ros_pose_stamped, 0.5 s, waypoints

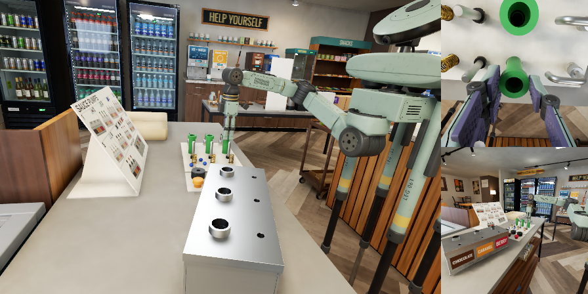R 628 -313 96, 1 0 -100, 0 -100 0, 35. Base. Camera 946 655 397, -27 -90 -34, -96 26 8
pose: {position: {x: 0.6279, y: -0.3130, z: 0.0960}, orientation: {x: -1.000, y: 0.001, z: -0.003, w: 0.000}}
gripper: {position: 0.0348}
base: {forward: 0.0000, left: 0.0000, turn_left: 0.000}

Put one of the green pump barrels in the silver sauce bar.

pose: {position: {x: 0.6279, y: -0.3124, z: 0.1996}, orientation: {x: -1.000, y: 0.000, z: -0.003, w: 0.001}}
gripper: {position: 0.0000}
